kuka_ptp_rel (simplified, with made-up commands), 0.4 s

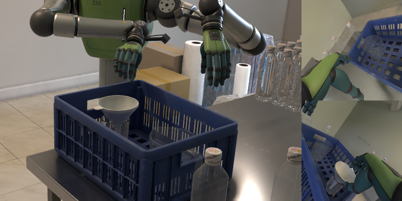R joints 86 -12 -95 106 20 -109 102, 437 202 226, 50 6 -86, 86 9 51, 44, tips 15 17 125, 21 76 125, 4 76 125, -12 77 122, -28 79 109. L joints 33 74 -9 115 59 -94 45, 482 459 280, 0 0 -100, -92 -40 0, 96, tips 15 12 123, 21 -106 124, 4 -106 125, -13 -107 122, -28 -104 102. Camera 1832 641 692, -91 -24 -35, -27 96 6

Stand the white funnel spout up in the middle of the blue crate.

R: PTP_REL {A1 -11.41, A2 2.03, A3 1.12, A4 -4.86, A5 -12.16, A6 4.51, A7 -6.86}
R: GRIP(44.2)
L: PTP_REL {A1 0.08, A2 -0.05, A3 -0.06, A4 0.00, A5 -0.03, A6 -0.05, A7 0.00}
